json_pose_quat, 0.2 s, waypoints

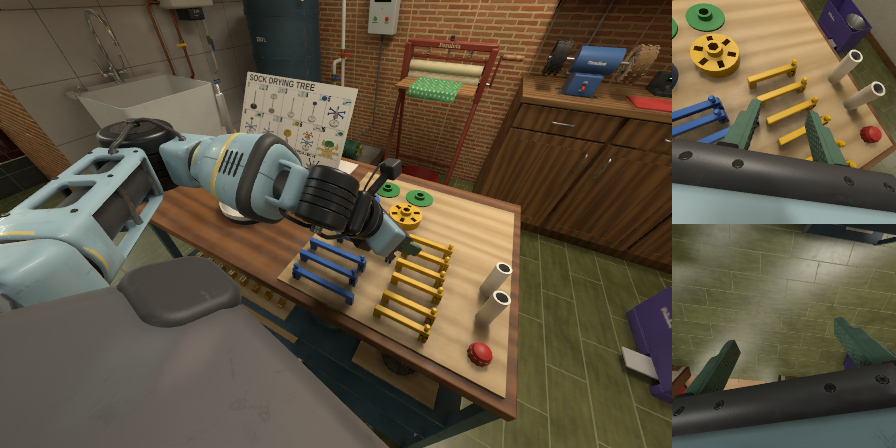R 366 -404 1082, 1 0 -100, 86 51 1, 110. L 514 152 948, 66 -33 -68, -43 -90 1, 53. Base. Head 39 44. Camera 188 52 1285, 56 46 -69, 63 -78 0
{"right": {"position": [0.366, -0.404, 1.082], "rotation": [0.002, 0.497, 0.868, 0.004], "gripper": 0.110}, "left": {"position": [0.514, 0.152, 0.948], "rotation": [0.095, 0.894, -0.202, 0.389], "gripper": 0.053}, "base": [0.000, 0.000, 0.000], "head": [0.682, 0.761]}

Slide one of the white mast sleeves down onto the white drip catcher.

{"left": {"position": [0.519, 0.099, 0.956], "rotation": [0.115, 0.883, -0.240, 0.388]}, "head": [0.680, 0.760]}
